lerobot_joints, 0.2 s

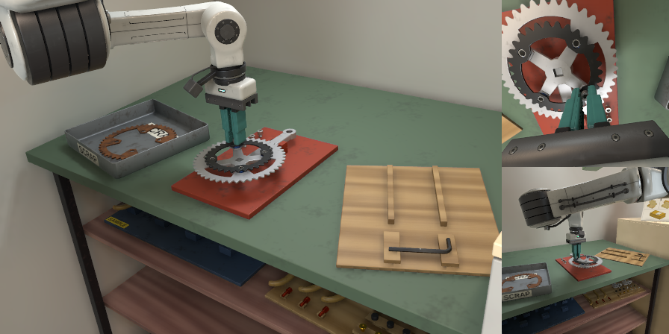R joints -84 77 97 107 -75 -88 -40, 692 194 77, 0 0 -100, -27 96 0, 12. Torso joints 523. Base. Camera 131 -680 575, 49 72 -48, 80 -60 -9
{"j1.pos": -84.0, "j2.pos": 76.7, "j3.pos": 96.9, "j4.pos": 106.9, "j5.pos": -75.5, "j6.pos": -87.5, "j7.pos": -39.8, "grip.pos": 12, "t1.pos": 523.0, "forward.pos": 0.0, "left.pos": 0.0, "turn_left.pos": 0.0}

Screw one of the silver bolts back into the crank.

{"j1.pos": -83.9, "j2.pos": 77.1, "j3.pos": 97.3, "j4.pos": 106.8, "j5.pos": -75.7, "j6.pos": -87.1, "j7.pos": -34.2, "grip.pos": 0, "t1.pos": 523.0, "forward.pos": 0.0, "left.pos": 0.0, "turn_left.pos": 0.0}
